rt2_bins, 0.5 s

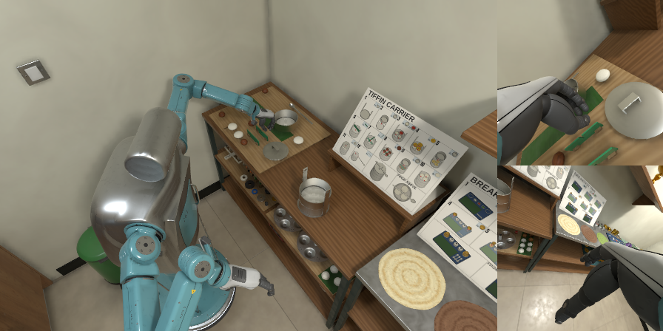R 401 -313 1052, 0 0 -100, 100 0 0, 96, tips 15 -12 123, 21 106 124, 4 106 125. L 433 549 856, 0 0 -100, -84 -55 0, 5, tips 16 -38 122, 23 -58 124, 6 -59 124. Base. Camera 496 -633 1947, -10 65 -75, 99 5 -9

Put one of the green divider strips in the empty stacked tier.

0 128 128 128 128 128 128 0 128 128 128 128 128 128 128 128 128 107 165 113 128 128 131 215 127 132 129 128 126 129 128 126 129 128 128 128
